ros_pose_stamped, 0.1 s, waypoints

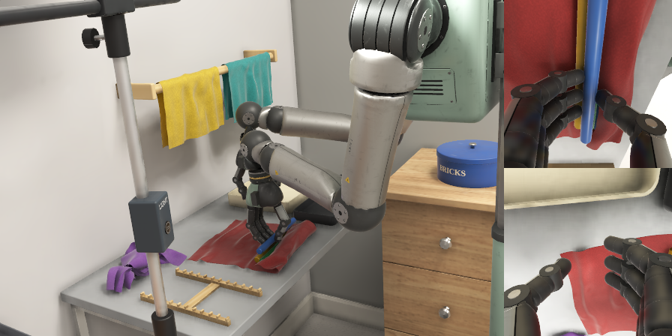R 613 -106 836, 6 1 -100, -100 0 -6, 36, tips 0 -28 145, 23 26 147, 0 26 147, -23 26 147. L 466 37 801, -8 0 -100, -99 -8 8, 11, tips 0 17 145, 23 -13 146, 0 -13 146, -23 -12 147. Base. Camera -245 1092 1393, 55 -78 -31, -83 -55 -9
right_pose: {position: {x: 0.6129, y: -0.1065, z: 0.8363}, orientation: {x: -0.706, y: 0.707, z: -0.015, w: 0.024}}
right_gripper: {position: 0.0361}
right_thumb: {thumb_x: 0.0000, thumb_y: -0.0279, thumb_z: 0.1450}
right_index: {index_x: 0.0230, index_y: 0.0259, index_z: 0.1468}
right_middle: {middle_x: 0.0000, middle_y: 0.0259, middle_z: 0.1467}
right_ring: {ring_x: -0.0230, ring_y: 0.0262, ring_z: 0.1467}
left_pose: {position: {x: 0.4655, y: 0.0373, z: 0.8011}, orientation: {x: 0.734, y: -0.678, z: -0.029, w: 0.030}}
left_gripper: {position: 0.0115}
left_thumb: {thumb_x: 0.0000, thumb_y: 0.0166, thumb_z: 0.1450}
left_index: {index_x: 0.0230, index_y: -0.0125, index_z: 0.1464}
left_middle: {middle_x: 0.0000, middle_y: -0.0126, middle_z: 0.1463}
left_ring: {ring_x: -0.0230, ring_y: -0.0122, ring_z: 0.1466}
base: {forward: 0.0000, left: 0.0000, turn_left: 0.000}

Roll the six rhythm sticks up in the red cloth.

right_pose: {position: {x: 0.6132, y: -0.1070, z: 0.8363}, orientation: {x: -0.707, y: 0.707, z: -0.010, w: 0.017}}
right_gripper: {position: 0.0360}
right_thumb: {thumb_x: 0.0000, thumb_y: -0.0280, thumb_z: 0.1450}
right_index: {index_x: 0.0230, index_y: 0.0264, index_z: 0.1467}
right_middle: {middle_x: 0.0000, middle_y: 0.0261, middle_z: 0.1466}
right_ring: {ring_x: -0.0230, ring_y: 0.0263, ring_z: 0.1466}
left_pose: {position: {x: 0.4699, y: 0.0379, z: 0.7991}, orientation: {x: 0.734, y: -0.678, z: -0.028, w: 0.030}}
left_gripper: {position: 0.0000}
left_thumb: {thumb_x: 0.0000, thumb_y: 0.0076, thumb_z: 0.1418}
left_index: {index_x: 0.0230, index_y: -0.0080, index_z: 0.1449}
left_middle: {middle_x: 0.0000, middle_y: -0.0090, middle_z: 0.1453}
left_ring: {ring_x: -0.0230, ring_y: -0.0073, ring_z: 0.1452}
base: {forward: -0.0006, left: 0.0000, turn_left: 0.000}
